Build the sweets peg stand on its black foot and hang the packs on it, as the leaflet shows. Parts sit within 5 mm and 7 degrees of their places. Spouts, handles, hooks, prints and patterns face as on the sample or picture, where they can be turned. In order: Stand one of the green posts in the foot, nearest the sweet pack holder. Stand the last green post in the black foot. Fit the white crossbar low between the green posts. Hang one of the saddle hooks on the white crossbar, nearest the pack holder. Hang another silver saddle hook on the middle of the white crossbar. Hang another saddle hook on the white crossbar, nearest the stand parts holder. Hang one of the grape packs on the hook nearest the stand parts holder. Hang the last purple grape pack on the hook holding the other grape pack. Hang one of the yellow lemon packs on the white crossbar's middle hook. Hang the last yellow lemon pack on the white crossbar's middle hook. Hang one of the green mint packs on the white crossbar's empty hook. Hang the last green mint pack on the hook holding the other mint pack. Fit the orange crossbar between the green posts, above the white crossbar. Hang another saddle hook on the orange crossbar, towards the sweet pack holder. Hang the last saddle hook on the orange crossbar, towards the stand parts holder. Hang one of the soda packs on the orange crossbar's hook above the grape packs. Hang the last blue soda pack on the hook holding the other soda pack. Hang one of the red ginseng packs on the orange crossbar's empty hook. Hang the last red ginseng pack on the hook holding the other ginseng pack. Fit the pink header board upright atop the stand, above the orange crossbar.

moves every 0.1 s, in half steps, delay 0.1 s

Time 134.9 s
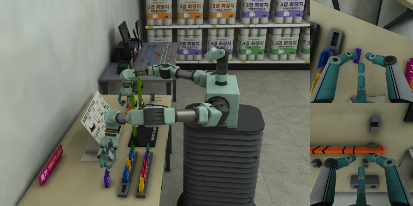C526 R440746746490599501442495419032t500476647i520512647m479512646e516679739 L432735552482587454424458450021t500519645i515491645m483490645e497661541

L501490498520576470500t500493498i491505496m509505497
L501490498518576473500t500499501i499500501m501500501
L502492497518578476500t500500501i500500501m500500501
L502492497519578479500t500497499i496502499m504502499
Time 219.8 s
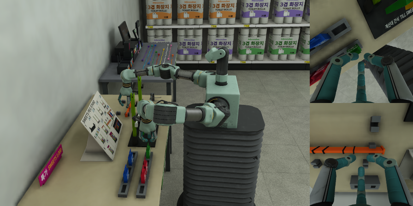C526 R440746746490599501442495419032t500476647i520512647m479512646e516679739 L485732606502596527509472596016t500516647i514492647m486492646e508651528

hold
L501504503
L499512506
L497524510
L496534511
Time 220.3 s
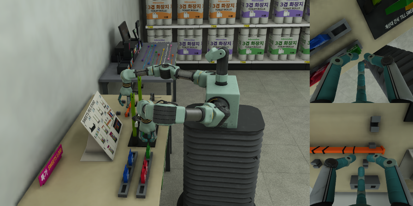C526 R440746746490599501442495419032t500476647i520512647m479512646e516679739 L485733607502596527509472596016t500516647i514492647m486492646e507652529

L498534508
L500528504
L502516501
hold
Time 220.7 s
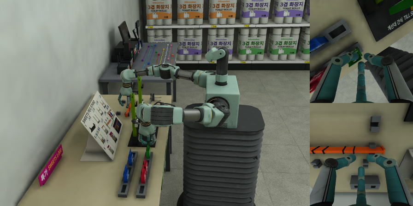C526 R440746746490599501442495419032t500476647i520512647m479512646e516679739 L484738608503596527509473596016t500516647i514492647m486492646e505655531

hold
hold
Li497502500m503502500
hold
Li497502500
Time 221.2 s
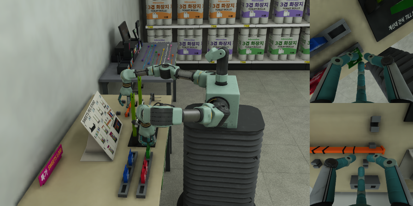C526 R440746746490599501442495419032t500476647i520512647m479512646e516679739 L484739608502596527509472596015t500516647i513492647m487492646e505655531

Li497502500m503502500
Li496502500m503502500
Li496502499m503502500
Lm503502500
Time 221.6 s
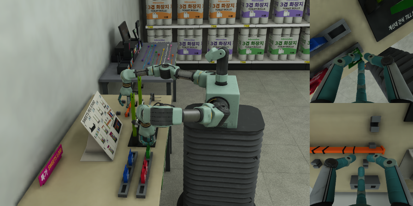C526 R440746746490599501442495419032t500476647i520512647m479512646e516679739 L484739608502596527509472596010t500516647i510494647m490494647e505655531

hold
Li498501499m503502500
Li497502499m503502499
Li496502499m504502499
